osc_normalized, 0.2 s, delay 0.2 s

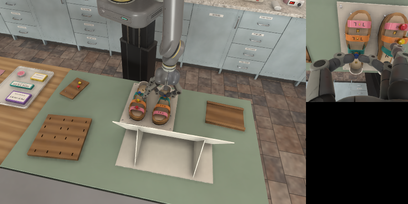R 265 394 112, 0 0 -100, 33 -94 0, 8, tips 0 -19 158, 30 97 176, 0 13 160, -30 94 176. Base. Camera 919 664 847, -59 -30 -75, -51 86 6

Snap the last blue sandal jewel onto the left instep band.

[0.002, 0.000, -0.042, 0.000, 0.000, 0.000, 1.00, 0.000, 0.000, 0.000, 0.000, 0.000, 0.000, 0.000, 0.000, 0.000, 0.000, 0.000, 0.000, 0.000, 0.000, 0.000]
